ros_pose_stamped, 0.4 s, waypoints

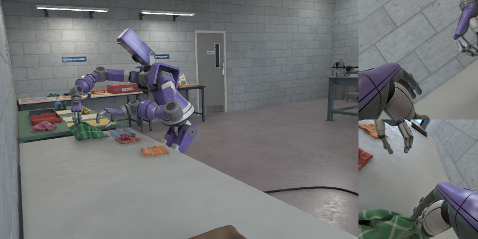R 579 -62 923, 0 0 -100, 30 95 0, 0, tips 13 50 120, 24 55 125, 3 58 125, -12 51 122. L 486 160 933, 64 -5 -77, -77 7 -64, 41, tips 14 -19 124, 21 -75 125, 4 -75 125, -13 -75 121. Base. Camera 905 1916 1257, -47 -86 -18, -87 48 -5
right_pose: {position: {x: 0.5785, y: -0.0616, z: 0.9229}, orientation: {x: 0.152, y: 0.988, z: 0.001, w: 0.002}}
right_gripper: {position: 0.0000}
right_thumb: {thumb_x: 0.0135, thumb_y: 0.0501, thumb_z: 0.1205}
right_index: {index_x: 0.0238, index_y: 0.0545, index_z: 0.1249}
right_middle: {middle_x: 0.0030, middle_y: 0.0576, middle_z: 0.1251}
right_ring: {ring_x: -0.0121, ring_y: 0.0515, ring_z: 0.1216}
left_pose: {position: {x: 0.4865, y: 0.1595, z: 0.9332}, orientation: {x: -0.636, y: 0.693, z: -0.249, w: 0.232}}
left_gripper: {position: 0.0411}
left_thumb: {thumb_x: 0.0144, thumb_y: -0.0188, thumb_z: 0.1243}
left_index: {index_x: 0.0211, index_y: -0.0749, index_z: 0.1253}
left_middle: {middle_x: 0.0037, middle_y: -0.0750, middle_z: 0.1254}
left_ring: {ring_x: -0.0128, ring_y: -0.0754, ring_z: 0.1213}
base: {forward: 0.0000, left: 0.0000, turn_left: 0.000}

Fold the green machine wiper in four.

right_pose: {position: {x: 0.6021, y: -0.0642, z: 0.9018}, orientation: {x: 0.165, y: 0.986, z: 0.000, w: 0.001}}
right_gripper: {position: 0.0001}
right_thumb: {thumb_x: 0.0194, thumb_y: 0.0721, thumb_z: 0.1079}
right_index: {index_x: 0.0193, index_y: 0.0369, index_z: 0.1164}
right_middle: {middle_x: 0.0043, middle_y: 0.0487, middle_z: 0.1206}
right_ring: {ring_x: -0.0121, ring_y: 0.0518, ring_z: 0.1216}
left_pose: {position: {x: 0.4865, y: 0.1596, z: 0.9332}, orientation: {x: -0.636, y: 0.693, z: -0.249, w: 0.232}}
left_gripper: {position: 0.0414}
left_thumb: {thumb_x: 0.0145, thumb_y: -0.0186, thumb_z: 0.1243}
left_index: {index_x: 0.0211, index_y: -0.0741, index_z: 0.1253}
left_middle: {middle_x: 0.0038, middle_y: -0.0742, middle_z: 0.1253}
left_ring: {ring_x: -0.0127, ring_y: -0.0752, ring_z: 0.1213}
